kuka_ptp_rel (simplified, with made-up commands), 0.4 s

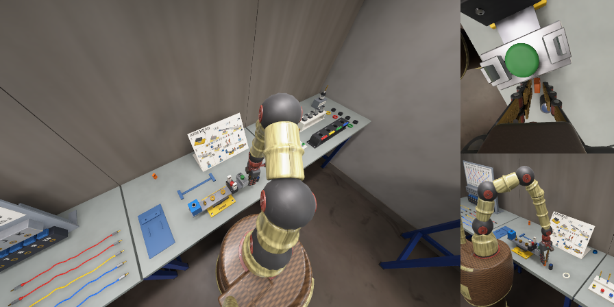R joints 35 14 45 104 0 17 -107, 381 -246 900, 0 0 -100, 95 -32 0, 25. Torso joints 337. Base. Camera 41 146 1823, 52 -34 -78, -55 -84 0

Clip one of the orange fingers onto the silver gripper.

PTP_REL {A1 0.06, A2 0.64, A3 0.26, A4 -0.40, A5 0.06, A6 -0.39, A7 -0.11}
GRIP(0.0)
